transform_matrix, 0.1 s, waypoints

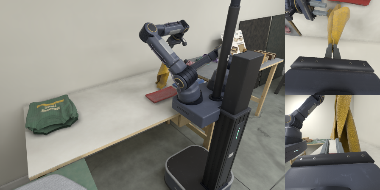R 440 -47 1002, -12 95 30, 99 12 0, 21. L 453 1 1187, 57 1 -82, -1 100 0, 5. Base. Camera -626 918 1589, 74 -45 -50, -53 -85 -3
right matrix: 0.031 0.993 -0.115 0.440 -0.295 0.119 0.948 -0.047 0.955 0.004 0.296 1.002; gripper: 0.021
left matrix: -0.822 -0.010 0.570 0.453 -0.009 1.000 0.005 0.001 -0.570 -0.001 -0.822 1.187; gripper: 0.005
base: 0.000 0.000 0.000

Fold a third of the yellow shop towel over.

right matrix: 0.038 0.993 -0.115 0.437 -0.291 0.121 0.949 -0.041 0.956 -0.002 0.293 1.004
left matrix: -0.828 -0.015 0.560 0.453 -0.011 1.000 0.009 0.000 -0.561 0.001 -0.828 1.186; gripper: 0.004
